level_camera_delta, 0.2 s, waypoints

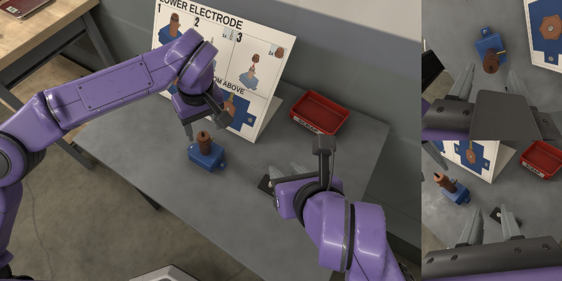R 113 454 193, -11 72 68, 99 0 16, 32. L -53 487 325, 0 100 0, 90 0 43, 59. Base. Camera 636, -6 86 51, 100 7 0

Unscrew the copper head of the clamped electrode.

R500500500 L500511499500500500497 B500500500
